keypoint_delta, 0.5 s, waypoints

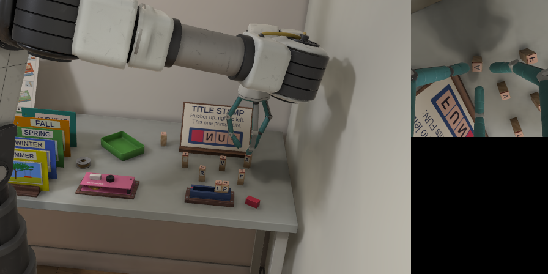R 154 614 1108, 0 100 -1, -81 -1 -58, 34, tips 0 -23 199, 20 12 200, -21 12 199. Base. Camera 1358, 3 47 88, 100 -7 0

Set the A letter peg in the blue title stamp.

R501515502498499499506500505t500503500i497498500m503499500 B500500500
